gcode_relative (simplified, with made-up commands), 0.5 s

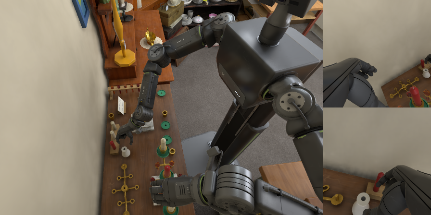R 600 -35 107, 17 39 -90, 91 -41 -1, 33, tips 12 8 104, 13 71 106, 6 37 62, -9 34 55, -18 33 50. L 476 282 420, 3 -27 -96, -98 17 -8, 81, tips 13 10 103, 18 -89 104, 3 -90 105, -11 -90 102, -24 -88 86. Base. Camera 534 386 951, -17 -55 -81, -95 30 0

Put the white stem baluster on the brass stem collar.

T1 G91 G1 X4.6 Y4.2 Z-12.4 A0.0 B0.0 C0.0 S28.9
T1 M100 (thumb) -0.1 4.9 0.0
T1 M100 (index) 0.0 -3.1 -1.0
T2 G91 G1 X-0.3 Y-0.2 Z0.2
